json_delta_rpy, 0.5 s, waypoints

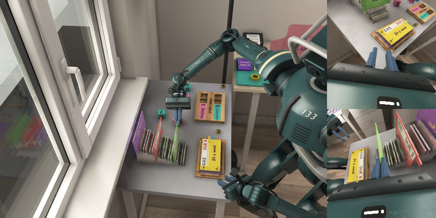R 429 -341 114, 31 78 -54, 90 -42 -9, 2. L 341 -23 70, 21 -80 -57, -97 -26 0, 25. Base. Camera 730 650 1161, -17 -72 -68, -96 28 -5

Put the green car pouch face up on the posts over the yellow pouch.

{"right": {"position": {"x": -12.2, "y": 5.9, "z": 39.8}, "rotation": {"roll": 6.0, "pitch": 17.9, "yaw": -1.1}, "grip": 0.00}, "left": {"position": {"x": 0.2, "y": 0.5, "z": 0.6}}, "base": {"forward": -0.1, "left": -0.1, "turn_left": 0.0}}
